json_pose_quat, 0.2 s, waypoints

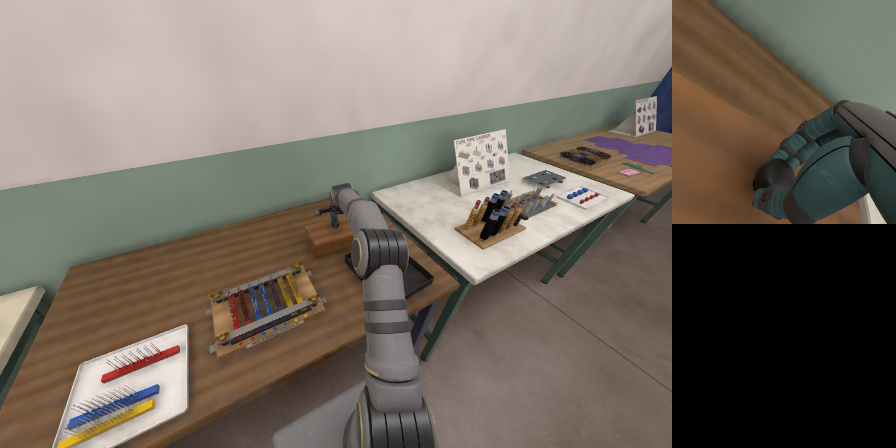R 655 -192 95, 0 -1 -100, 94 -34 1, 22, tips 12 21 104, 16 56 105, 4 56 105. Base. Head -26 38. Camera 17 120 652, 70 -35 -62, -45 -90 0
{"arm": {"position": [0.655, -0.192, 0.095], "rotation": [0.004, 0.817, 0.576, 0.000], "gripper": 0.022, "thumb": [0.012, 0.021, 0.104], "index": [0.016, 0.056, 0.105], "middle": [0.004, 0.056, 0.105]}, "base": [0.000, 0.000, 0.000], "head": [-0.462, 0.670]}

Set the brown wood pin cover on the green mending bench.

{"arm": {"position": [0.656, -0.192, 0.095], "rotation": [0.000, 0.816, 0.579, -0.003], "gripper": 0.010, "thumb": [0.012, 0.020, 0.104], "index": [0.016, 0.057, 0.105], "middle": [0.004, 0.057, 0.105]}}
